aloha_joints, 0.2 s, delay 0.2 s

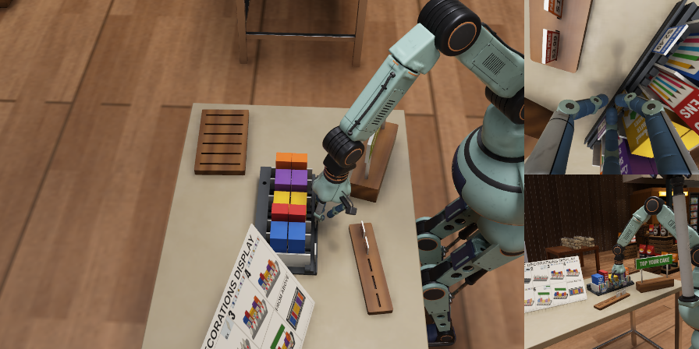R joints -28 30 106 -13 31 38, 445 233 51, 12 0 -99, 99 1 12, 12, tips 0 -15 147, 12 7 146, -12 7 146. Torso joints 281. Base. Camera 494 1274 1389, 7 -65 -75, -100 -8 -2
[-0.493, 0.531, 1.846, -0.221, 0.549, 0.656, 0.09, 0.000, -0.015, 0.147, 0.012, 0.007, 0.146, -0.012, 0.007, 0.146, 0.281, 0.000, 0.000, 0.000]

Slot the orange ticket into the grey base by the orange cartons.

[-0.469, 0.420, 1.889, -0.191, 0.613, 0.600, 0.09, 0.000, -0.014, 0.147, 0.013, 0.007, 0.146, -0.012, 0.007, 0.146, 0.281, 0.000, 0.000, 0.000]
